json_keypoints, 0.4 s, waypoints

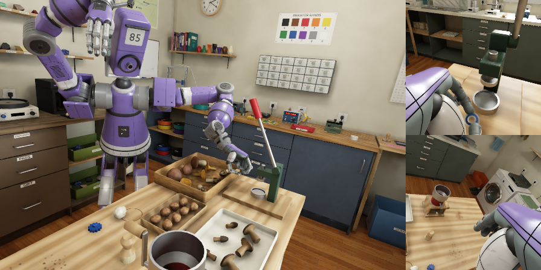R 478 -22 503, 0 0 -100, 100 0 0, 96, tips 15 -12 123, 21 106 124, 4 106 125, -13 107 122. L 442 481 77, 58 -8 -81, -14 -99 0, 8, tips 18 -31 107, 18 -62 108, 6 -45 66, -10 -42 59. Camera 1261 91 494, -93 25 -28, 23 97 10
{"right": {"points": [477.9, -21.6, 622.5, 419.9, -21.5, 502.5, 535.9, -21.6, 502.5], "thumb": [14.9, -12.0, 123.1], "index": [21.1, 105.6, 124.2], "middle": [3.9, 106.3, 125.3], "ring": [-12.6, 106.7, 121.6]}, "left": {"points": [373.0, 490.9, 174.7, 440.4, 467.5, 77.2, 444.2, 494.8, 77.2], "thumb": [18.2, -30.8, 106.6], "index": [18.1, -62.0, 107.9], "middle": [6.0, -44.7, 66.0], "ring": [-10.1, -42.4, 58.6]}}

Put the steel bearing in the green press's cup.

{"right": {"points": [478.1, -21.3, 622.4, 420.1, -21.3, 502.4, 536.1, -21.4, 502.4]}, "left": {"points": [376.1, 517.3, 143.7, 446.3, 510.2, 46.1, 445.3, 530.2, 46.0], "thumb": [18.0, -32.9, 105.5], "index": [18.8, -58.0, 105.9], "middle": [6.0, -44.7, 65.2], "ring": [-10.1, -42.4, 58.7]}}
